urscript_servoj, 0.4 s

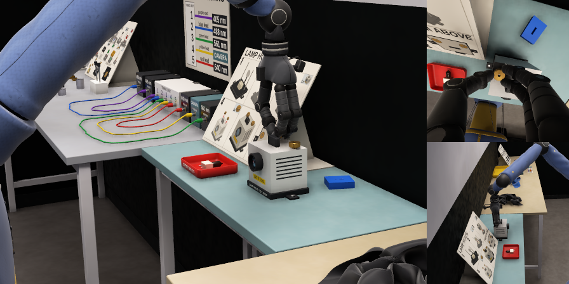R joints 136 2 -128 87 -57 46 -110, 793 95 131, 1 0 -100, 23 -97 0, 13, tips 0 -19 176, 15 17 178, -15 17 178. Torso joints 449. Base. Camera 171 -1401 525, 29 92 -25, 95 -31 -3
servoj([2.3687, 0.0406, -2.2306, 1.5197, -0.9935, 0.8088, -1.9206])
rq_move(233)
set_thumb([0.000, -0.019, 0.176])
set_index([0.015, 0.017, 0.178])
set_middle([-0.015, 0.017, 0.178])
set_torso([0.449])
set_base([0.000, 0.000, 0.0000])

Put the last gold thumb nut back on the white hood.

servoj([2.3686, 0.0395, -2.2310, 1.5188, -0.9935, 0.8112, -1.9222])
rq_move(223)
set_thumb([0.000, -0.023, 0.176])
set_index([0.015, 0.020, 0.178])
set_middle([-0.015, 0.020, 0.178])
set_base([0.000, 0.000, -0.0001])
